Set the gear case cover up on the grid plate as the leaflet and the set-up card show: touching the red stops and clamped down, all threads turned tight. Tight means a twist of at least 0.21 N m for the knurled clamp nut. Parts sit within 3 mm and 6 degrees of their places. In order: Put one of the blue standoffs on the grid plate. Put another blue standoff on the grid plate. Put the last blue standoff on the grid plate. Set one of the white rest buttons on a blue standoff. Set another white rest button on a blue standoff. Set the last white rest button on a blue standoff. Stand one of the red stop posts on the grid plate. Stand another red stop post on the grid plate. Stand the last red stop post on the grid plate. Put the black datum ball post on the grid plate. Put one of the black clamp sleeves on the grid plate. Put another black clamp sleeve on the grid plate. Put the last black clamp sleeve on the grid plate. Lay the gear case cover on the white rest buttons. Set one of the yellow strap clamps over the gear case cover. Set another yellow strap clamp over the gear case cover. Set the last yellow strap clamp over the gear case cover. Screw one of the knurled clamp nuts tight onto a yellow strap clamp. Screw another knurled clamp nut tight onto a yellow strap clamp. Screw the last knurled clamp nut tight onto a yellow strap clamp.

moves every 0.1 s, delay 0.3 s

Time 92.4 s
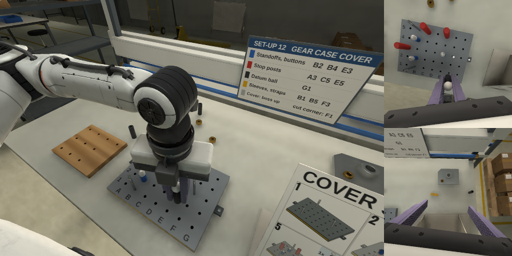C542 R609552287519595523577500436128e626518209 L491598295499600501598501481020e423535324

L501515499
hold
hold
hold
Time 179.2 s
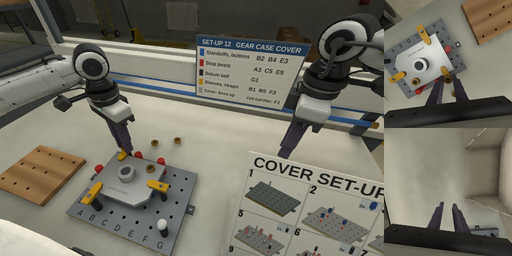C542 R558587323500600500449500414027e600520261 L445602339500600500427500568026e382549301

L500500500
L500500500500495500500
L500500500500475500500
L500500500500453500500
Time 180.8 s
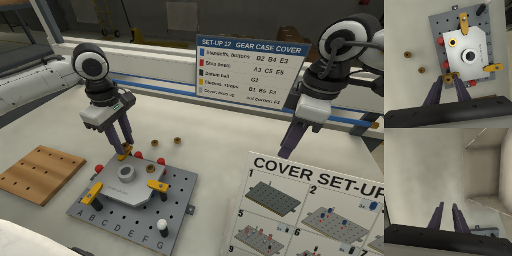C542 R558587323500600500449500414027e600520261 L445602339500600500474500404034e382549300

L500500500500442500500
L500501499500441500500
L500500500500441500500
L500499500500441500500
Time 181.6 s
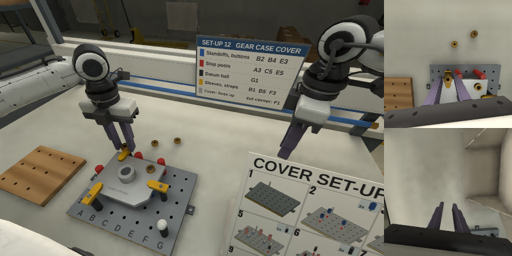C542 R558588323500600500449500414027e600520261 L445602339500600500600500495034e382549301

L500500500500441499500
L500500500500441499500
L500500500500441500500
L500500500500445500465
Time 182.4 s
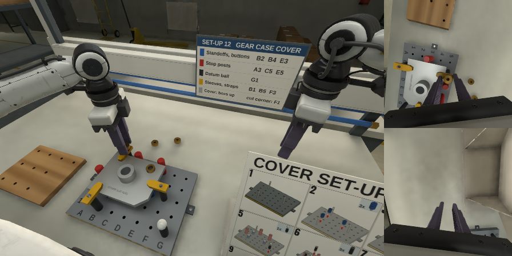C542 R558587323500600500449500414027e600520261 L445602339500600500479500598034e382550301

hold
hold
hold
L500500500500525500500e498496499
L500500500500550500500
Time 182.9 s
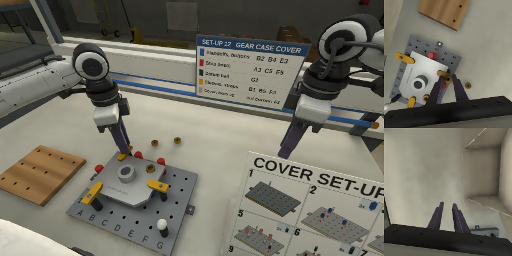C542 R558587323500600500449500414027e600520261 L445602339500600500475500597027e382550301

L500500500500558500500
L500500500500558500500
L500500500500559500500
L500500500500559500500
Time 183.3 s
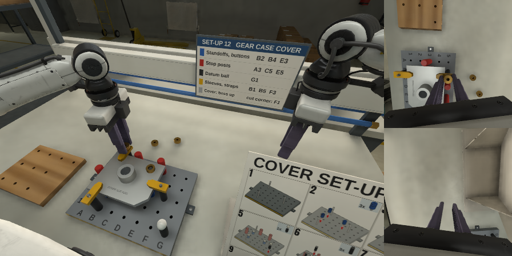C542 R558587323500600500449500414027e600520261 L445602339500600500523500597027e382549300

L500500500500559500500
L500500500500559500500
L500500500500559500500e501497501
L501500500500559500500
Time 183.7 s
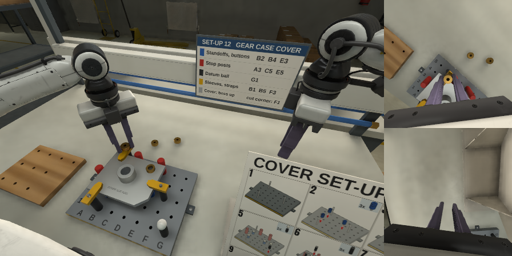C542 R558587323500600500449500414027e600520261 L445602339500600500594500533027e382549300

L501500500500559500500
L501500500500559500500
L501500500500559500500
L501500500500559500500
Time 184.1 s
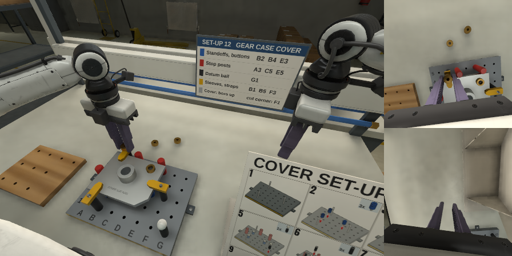C542 R558587323500600500449500414027e600520261 L445602339500600500590500457027e382549300

L501500500500559500500
R500500500 L501500500500559500500e498497499
L501500500500559500500
L501501500500559500500
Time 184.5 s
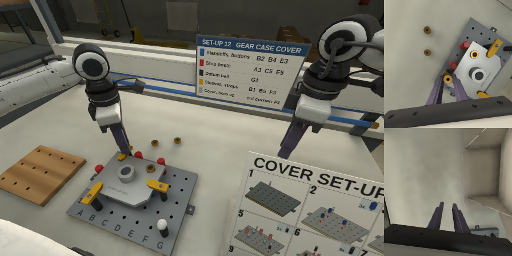C542 R558587323500600500449500414027e600520261 L445602339500600500512500401027e382549301

L501501500500559499500
L501501500500559499500
L501501500500559500500
L501501500500559500500
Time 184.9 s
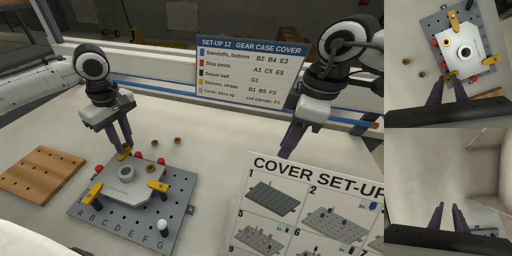C542 R558588323500600500449500414027e600520262 L445603339500600500439500421027e382548301

L501501500500559499500
L501501500500559500500e498496499
L501501500500559500500
L500501500500555499510
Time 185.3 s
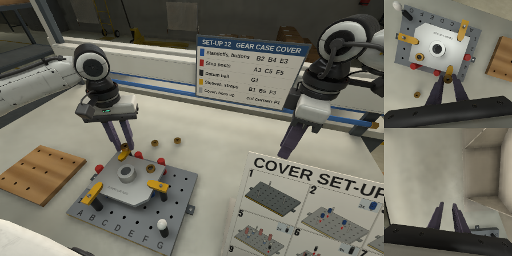C542 R558588323500600500449500414027e600520262 L445603339500600500400500510027e382549301

L500500500500535500508
hold
hold
hold
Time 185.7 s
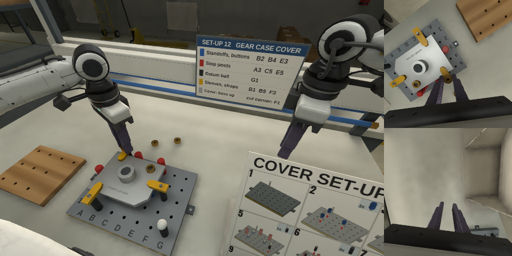C542 R558588323500600500449500414027e600520262 L445603339500600500433500575027e382548301

hold
L500501500500496500500
L500501500500475500500
L500500500500453500500
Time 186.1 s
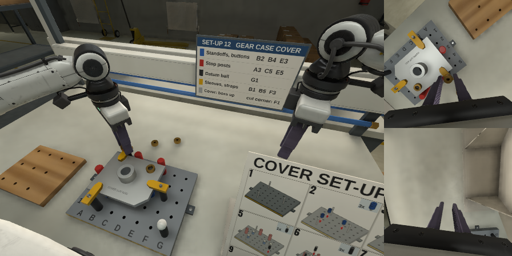C542 R558588323500600500449500414027e600520261 L445603339500600500434500575035e382548301

L500499500500443500500
L500500500500441500500
L500500500500441500500
L500500500500441500500
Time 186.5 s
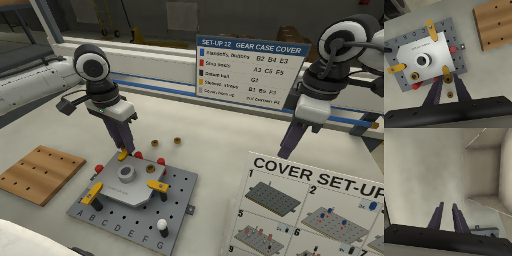C542 R558588323500600500449500414027e600520261 L445603339500600500403500526035e382548301

L500500500500441500500
L500500500500441500500e498497499
L500500500500442500500
L500500500500442500500
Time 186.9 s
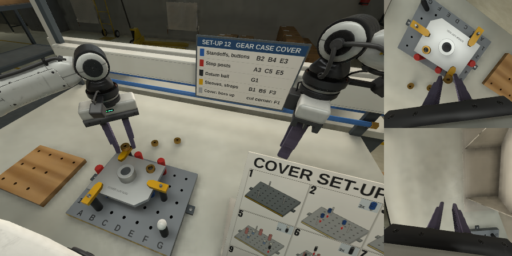C542 R558588323500600500449500414027e600520261 L445603339500600500419500441035e382549301

L500500500500441500500
L500500500500441500500
L500500500499441500500
L500500500499441500500
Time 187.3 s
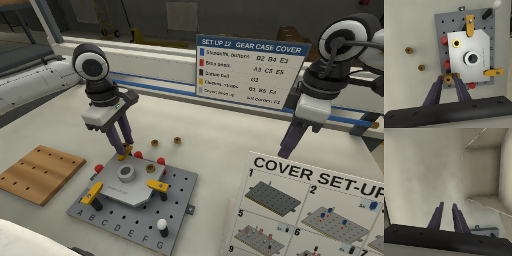C542 R558587323500600500449500414027e600520261 L445602339500600500495500400035e382548300

L500500500500441500500
L500500500500441500500e499499499
L500500500500441500500
L500500500500441500500
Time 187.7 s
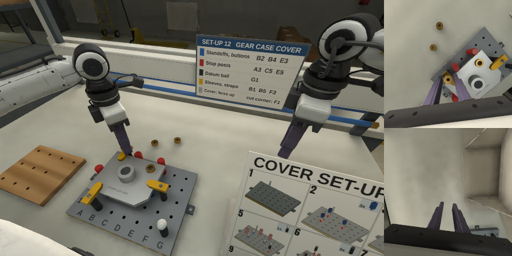C542 R558587323500600500449500414027e600520261 L445602339500600500567500426035e382549301

L500500500500441500500
L500500500500441500500
L500500499500441500500e498497499
L500500500500441500500
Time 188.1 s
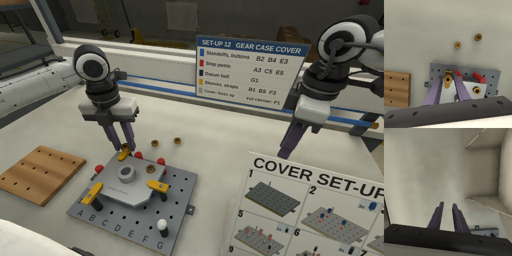C542 R558588323500600500449500414027e600520261 L445603339500600500600500507035e382549300

L500500500500441499500
L500501500500442499500
L500500500500442500500
L501499500500445500465
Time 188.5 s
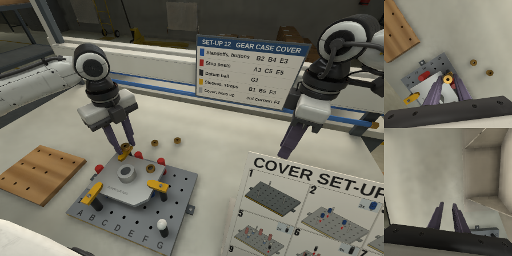C542 R558587323500600500449500414027e600520261 L445603339500600500548500588035e382549300

L500500500500466500500
L500500500500488500500
L500500500
hold
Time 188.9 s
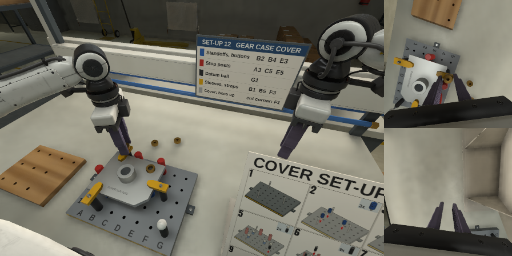C542 R558587323500600500449500414027e600520261 L445603339500600500477500597035e382549301

hold
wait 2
L500500500500525500500
L500500500500550500500
L500500500500558500500e500498500
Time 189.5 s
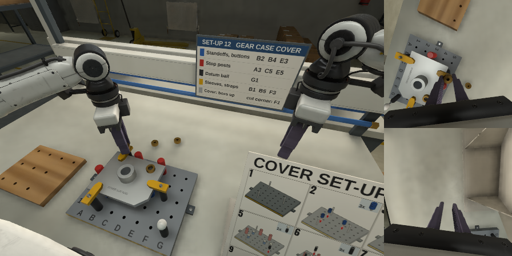C542 R558587323500600500449500414027e600520261 L445603339500600500475500597027e382550301

L500500500500559500500
L500500500500559500500
L500500500500559500500
L500500500500559500500
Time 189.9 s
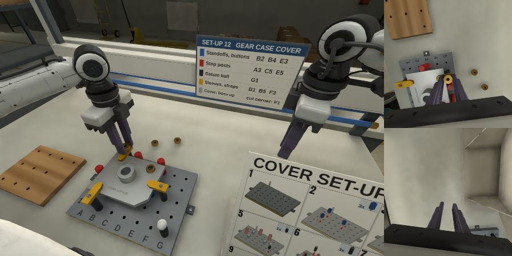C542 R558588323500600500449500414027e600520262 L445603339500600500553500585027e382549300

L500500500500559500500
L500500501500559500500e499496500
L500500501500559500500
L501500501500559500500
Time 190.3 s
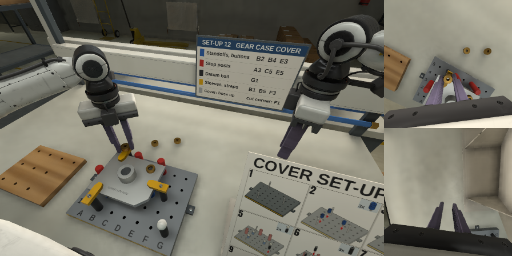C542 R558588323500600500449500414027e600520261 L445603339500600500597500522027e382550300

L501500500500559500500
L501500500500559500500
L501500500500559500500
L501500500500559499500
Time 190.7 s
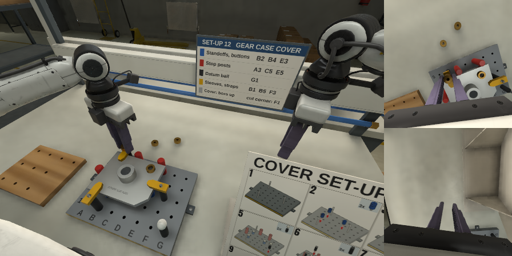C542 R558587323500600500449500414027e600520261 L445603339500600500571500430027e382549301

L501500500500559499500
L501500500500559500500
L501500500500559500500e498497499
L501500500500559499500
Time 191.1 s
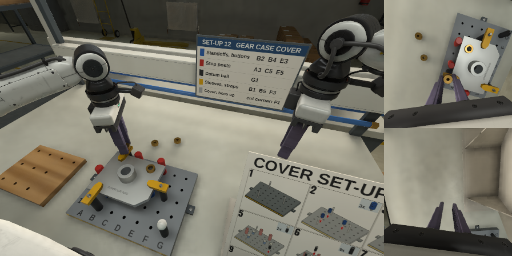C542 R558587323500600500449500414027e600520261 L445603339500600500489500401027e382549300

L501500500500559499500
L501500500500559500500
L501500500500559500500
L501500499500559500500
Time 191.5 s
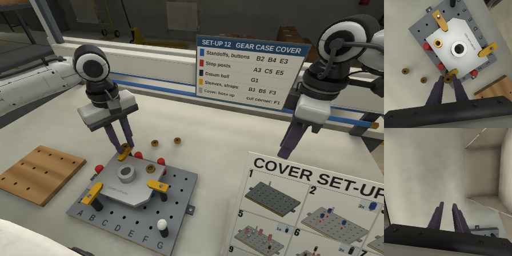C542 R558588323500600500449500414027e600520261 L445603339500600500416500446027e382548300

L501500499500559500500
L500500499500559500500
L500500499500555500510
L500500500500534500508
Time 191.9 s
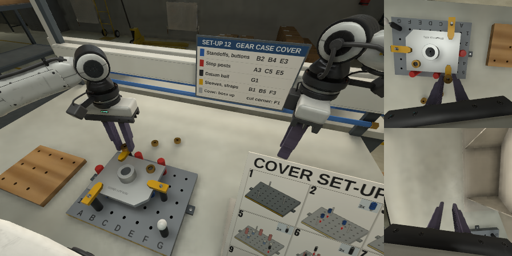C542 R558588323500600500449500414027e600520261 L445603339500600500405500532027e382549300

L500500500500512500500e498496499
hold
hold
hold
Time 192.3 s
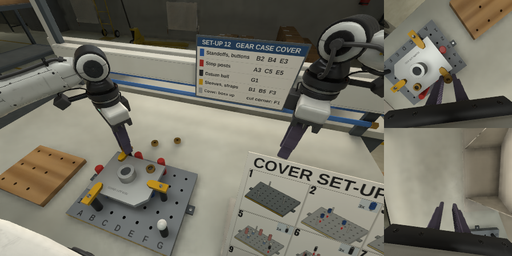C542 R558588323500600500449500414027e600520261 L445603339500600500435500576028e382548300

L500500500500496500500
L500500500500475500500
L500500500500453500500
L500500500500443500500
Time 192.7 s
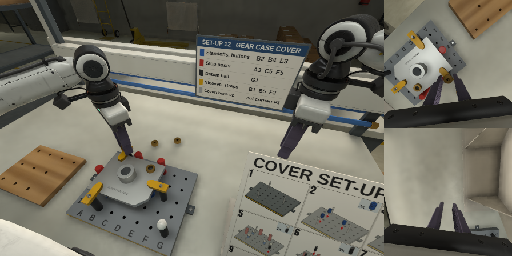C542 R558588323500600500449500414027e600520261 L445603339500600500433500574035e382548300

L500500500500441500500
L500500500500441500500
L500500500500441500500
L500500500500441500500
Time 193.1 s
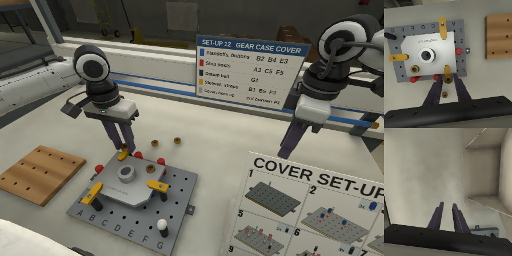C542 R558588323500600500449500414027e600520261 L445603339500600500400500504035e382549300

L500500500500441500500e498498499
L500500500500441500500
L500500500500441500500
L500500500499442500500
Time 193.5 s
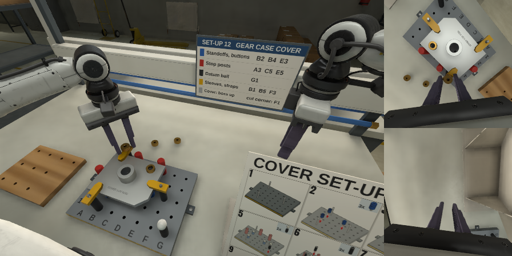C542 R558587323500600500449500414027e600520261 L445603339500600500434500425035e382548300

L500500500499442500500
L500500500500441500500
L500500500500441500500
L500500500500441500500e500497500
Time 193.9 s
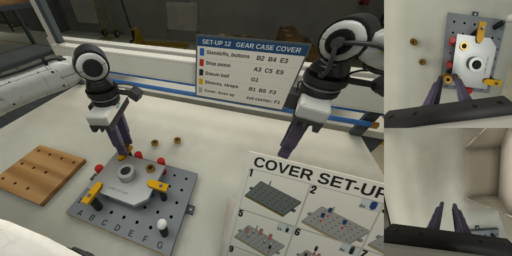C542 R558587323500600500449500414027e600520261 L445603339500600500517500402035e382549301

L500500500500441500500
L500500500500441500500
L500501500499441500500
L500500500499441500500
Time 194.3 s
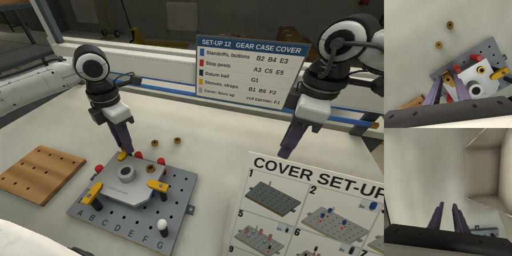C542 R558588323500600500449500414027e600520261 L445603339500600500588500452035e382549300

L500500500500441500500
L500500500500441500500
L500500499500441500500
L500500500500441500500e498497499
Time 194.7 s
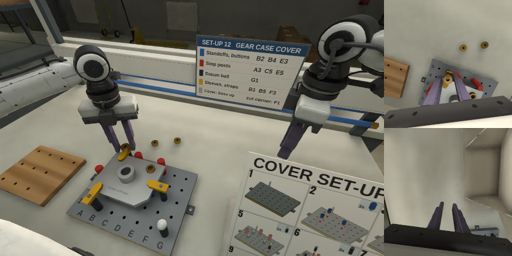C542 R558588323500600500449500414027e600520261 L445603339500600500592500539035e382549301

L500500500500442500500
L500500500500441500500
L500500500500445500465
L500500500500466500500
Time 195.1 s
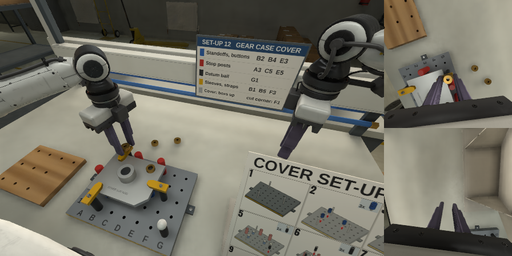C542 R558587323500600500449500414027e600520261 L445603339500600500528500596035e382549300

hold
hold
L501500500500500500500
hold
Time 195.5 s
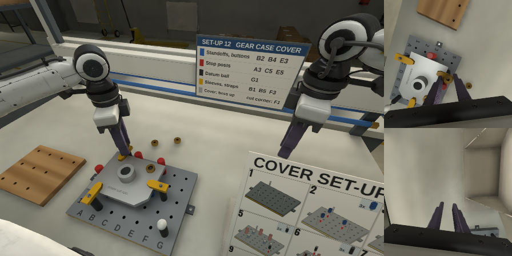C542 R558587323500600500449500414027e600520261 L445603339500600500475500597029e382549301

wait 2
L500500500500525500500
L500500500500550500500
L500500500500558499500
L501500500500558499500
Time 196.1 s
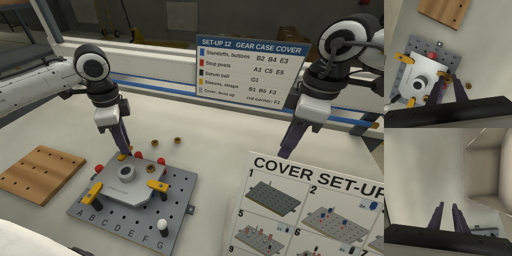C542 R558587323500600500449500414027e600520261 L445603339500600500480500598027e382549301

L501500500500559500500
L501500500500559500500e499495500
L500500500500559500500
L500500500500559500500
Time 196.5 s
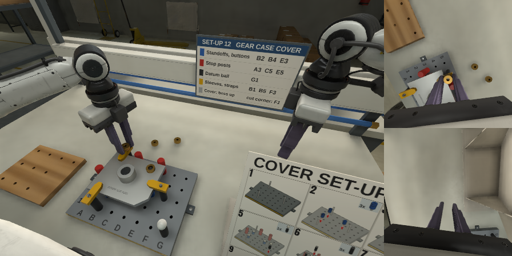C542 R558587323500600500449500414027e600520261 L445603339500600500571500571027e382550301

L501500500500559500500
L501500500500559499500
L501500500500559499500
L501500500500559500500
